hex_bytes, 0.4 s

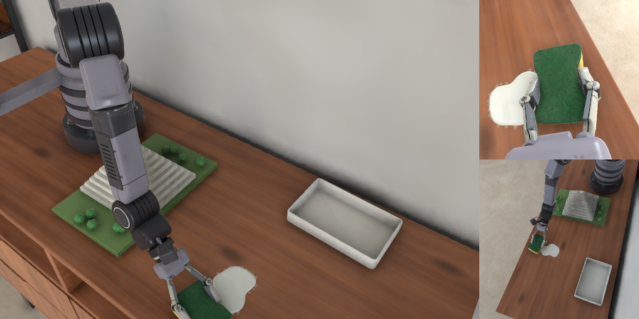R -61 663 365, 55 64 -54, -70 0 -71, 49. Camera 1530, 1 67 75, 100 -1 0

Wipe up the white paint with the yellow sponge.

7F87318078337F77C67D5
